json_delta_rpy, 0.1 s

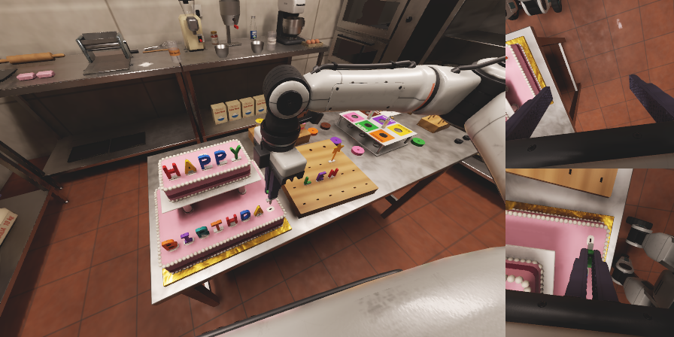R 379 -133 174, 0 0 -100, -99 -14 0, 8. L 392 411 320, 0 1 -100, 0 100 1, 128. Base. Head -15 48. Camera 146 -20 548, 65 -17 -74, -26 -97 0

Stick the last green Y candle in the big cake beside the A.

{"right": {"position": {"x": 0.1, "y": -1.5, "z": -7.0}}}
